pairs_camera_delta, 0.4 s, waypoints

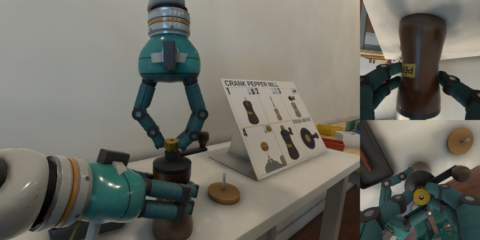R -15 29 272, 0 98 17, 100 -1 5, 17, tips 0 -17 146, 12 16 147, -12 18 146. L -16 108 280, 57 28 77, -78 -10 62, 47, tips 0 32 145, 12 -31 146, -12 -33 146. Base. Camera 230, 0 -99 -17

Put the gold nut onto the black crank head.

R: position x=+1 y=+0 z=+0 rotation rx=+0.1 ry=+54.2 rz=+9.7 grip=-15 thumb thumb_x=+0 thumb_y=+11 thumb_z=-5 index index_x=+0 index_y=-6 index_z=-2 middle middle_x=+0 middle_y=-9 middle_z=-3 | L: position x=-1 y=+1 z=+0 rotation rx=-0.3 ry=+0.5 rz=+0.4 grip=-15 thumb thumb_x=+0 thumb_y=-32 thumb_z=-11 index index_x=+0 index_y=+25 index_z=-6 middle middle_x=+0 middle_y=+25 middle_z=-7 | base forward=+0 left=+0 turn_left=+0.0
